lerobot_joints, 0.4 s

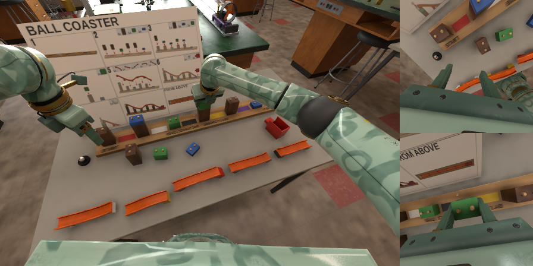R joints 81 8 -78 65 81 -87 64, 633 -4 879, 35 13 -93, 33 -94 -1, 50. L joints 80 73 -70 124 126 -117 64, 398 329 959, 0 0 -100, -43 -90 0, 64. Torso joints 294. Base. Head 1 54. Camera 156 2 1320, 59 1 -81, 2 -100 0
{"right_j1.pos": 80.5, "right_j2.pos": 7.5, "right_j3.pos": -78.0, "right_j4.pos": 65.4, "right_j5.pos": 81.3, "right_j6.pos": -86.6, "right_j7.pos": 63.8, "right_grip.pos": 45, "left_j1.pos": 80.2, "left_j2.pos": 72.7, "left_j3.pos": -69.6, "left_j4.pos": 124.1, "left_j5.pos": 125.7, "left_j6.pos": -116.6, "left_j7.pos": 64.0, "left_grip.pos": 58, "t1.pos": 294.1, "forward.pos": 0.0, "left.pos": 0.0, "turn_left.pos": 0.0, "pan.pos": 1.3, "tilt.pos": 54.1}

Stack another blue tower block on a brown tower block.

{"right_j1.pos": 80.4, "right_j2.pos": 7.4, "right_j3.pos": -78.0, "right_j4.pos": 65.3, "right_j5.pos": 81.1, "right_j6.pos": -86.4, "right_j7.pos": 63.7, "right_grip.pos": 58, "left_j1.pos": 80.2, "left_j2.pos": 72.6, "left_j3.pos": -69.6, "left_j4.pos": 124.1, "left_j5.pos": 125.8, "left_j6.pos": -116.6, "left_j7.pos": 64.0, "left_grip.pos": 58, "t1.pos": 293.9, "forward.pos": 0.0, "left.pos": 0.2, "turn_left.pos": 0.0, "pan.pos": 1.3, "tilt.pos": 54.1}
